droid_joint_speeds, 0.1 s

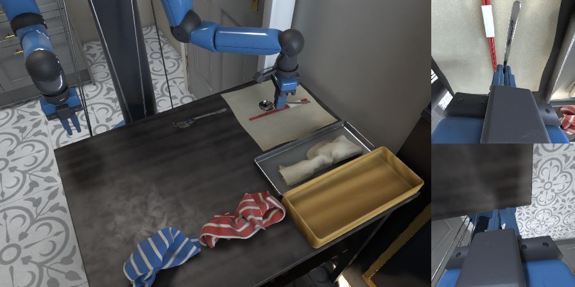R joints -33 0 106 0 -106 2, 376 -26 82, 0 0 -100, 51 -86 0, 14. L joints 70 7 93 0 -100 34, 217 591 57, 0 0 -100, 97 24 0, 5. Torso joints 704. Base. Camera 1026 428 790, -65 -4 -76, -5 100 -1

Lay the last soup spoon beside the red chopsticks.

[0.00, 0.00, 0.00, 0.00, 0.00, 0.00, 0.85, 0.11, 0.12, -0.20, 0.01, 0.05, 0.52, 0.95, 0.000, 0.000, 0.000, 0.00]
